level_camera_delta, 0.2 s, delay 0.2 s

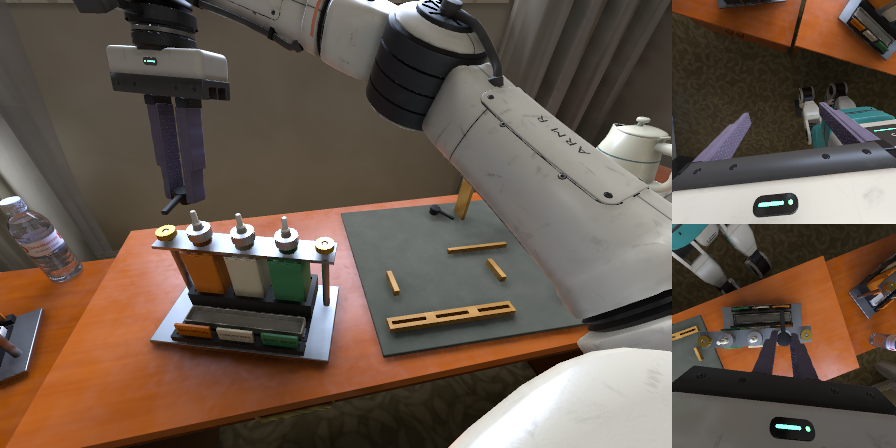R -205 203 341, -8 97 -24, -95 0 32, 24. L -367 66 -81, 0 100 0, 83 0 56, 128. Base. Head -34 37. Camera 432, 0 61 79, 100 0 0

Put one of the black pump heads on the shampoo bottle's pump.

R500506501500500501476 L500500500 E500500
